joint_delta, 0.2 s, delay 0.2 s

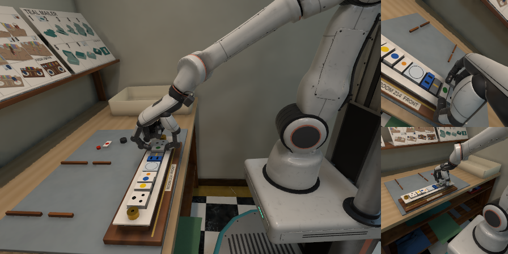R joints 13 -18 139 7 26 -27, 489 -55 63, 0 0 -100, 100 -7 1, 27, tips 24 34 154, 24 101 156, 9 62 93, -14 59 82, -31 58 74. Torso joints 362. Base. Camera 371 519 429, 1 -90 -45, -100 2 -6

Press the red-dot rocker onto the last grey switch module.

R501494491488518503501t499498500i500500500m500500512r500500507l501496506
